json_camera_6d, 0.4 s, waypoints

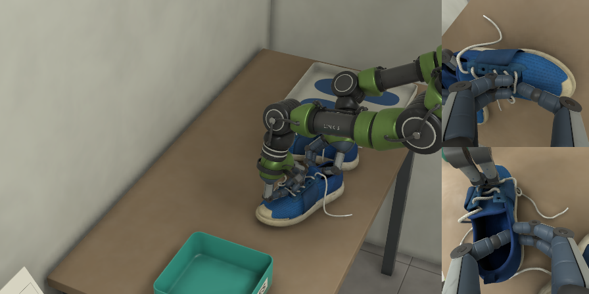R 235 66 1874, -57 80 17, -50 -51 71, 0, tips 0 -10 128, 12 5 129, -12 10 131. L 168 110 1802, 35 59 73, -73 65 -18, 6, tips 0 11 128, 12 -11 128, -12 -12 129. Base. Camera 1213, -1 -81 -59
{"right": {"position": [0.235, 0.066, 1.874], "rotation": [-0.653, -0.318, -0.687, -0.496, -0.506, 0.706], "gripper": 0.000, "thumb": [0.000, -0.010, 0.128], "index": [0.012, 0.005, 0.129], "middle": [-0.012, 0.010, 0.131]}, "left": {"position": [0.168, 0.110, 1.802], "rotation": [0.584, 0.471, -0.661, -0.734, 0.655, -0.181], "gripper": 0.006, "thumb": [0.000, 0.011, 0.128], "index": [0.012, -0.011, 0.128], "middle": [-0.012, -0.012, 0.129]}, "base": [0.000, 0.000, 0.000]}

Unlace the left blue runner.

{"right": {"position": [0.237, 0.071, 1.878], "rotation": [-0.655, -0.319, -0.685, -0.492, -0.509, 0.707], "gripper": 0.001, "thumb": [0.000, 0.005, 0.118], "index": [0.012, -0.004, 0.123], "middle": [-0.012, -0.004, 0.123]}, "left": {"position": [0.169, 0.114, 1.804], "rotation": [0.585, 0.467, -0.663, -0.732, 0.656, -0.184], "gripper": 0.000, "thumb": [0.000, 0.008, 0.129], "index": [0.012, -0.009, 0.131], "middle": [-0.012, -0.008, 0.131]}, "base": [0.000, 0.000, 0.000]}
